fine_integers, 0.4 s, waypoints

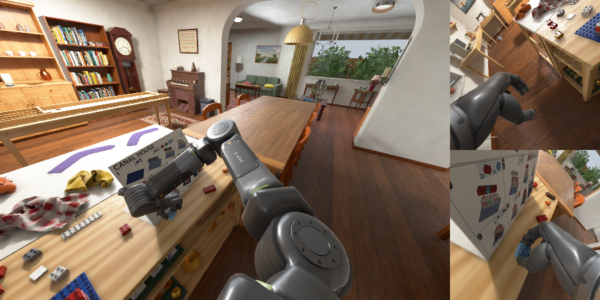R 446 -305 66, 0 0 -100, 19 -98 0, 25, tips 15 25 124, 23 65 126, 5 66 125, -10 41 57, -21 41 52. L 360 430 132, 0 0 -100, -100 9 0, 42, tips 15 -18 124, 24 -75 125, 7 -75 126, -10 -41 66, -21 -39 60. Base. Head -58 30. Camera 63 -76 616, 43 -74 -52, -85 -53 4
44553,-30549,6574,-31235,-2960,-8,2543,1494,2545,12419,2251,6541,12563,487,6635,12489,-966,4103,5692,-2147,4101,5163,36024,42987,13185,21128,-23222,29,4208,1473,-1787,12433,2408,-7478,12512,663,-7512,12560,-963,-4055,6598,-2096,-3943,5971,0,0,0,-10154,5177

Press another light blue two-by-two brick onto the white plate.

44742,-22420,8663,-30512,-7439,15,1086,1893,6104,11016,2051,4441,11763,534,5046,11823,-1012,4341,5560,-2105,4081,5187,36029,43034,13152,21127,-23223,45,4203,1470,-1772,12434,2406,-7541,12511,661,-7505,12564,-964,-4051,6566,-2121,-3946,5946,2,-9,1,-10149,5178
